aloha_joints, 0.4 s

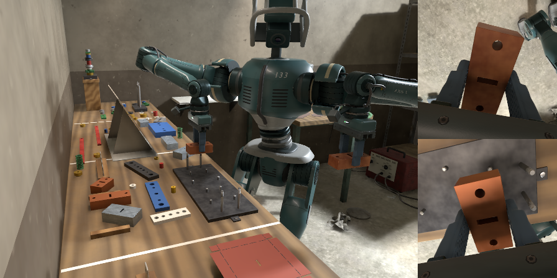R joints 115 46 -116 134 -83 73 118, 317 -156 974, 1 0 -100, -57 -82 -1, 44. L joints 86 89 -72 134 99 -100 4, 293 342 1028, -1 1 -100, -67 -74 0, 44. Torso joints 403. Base. Camera 1212 464 1344, -80 -52 -30, -54 84 1
[1.500, 1.553, -1.264, 2.346, 1.733, -1.753, 0.075, 0.40, 2.008, 0.807, -2.019, 2.346, -1.449, 1.273, 2.061, 0.40, 0.403, 0.000, 0.000, 0.000]

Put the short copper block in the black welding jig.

[1.506, 1.553, -1.258, 2.347, 1.741, -1.761, 0.077, 0.31, 1.951, 0.829, -2.066, 2.371, -1.542, 1.238, 2.098, 0.31, 0.404, 0.000, 0.000, 0.000]
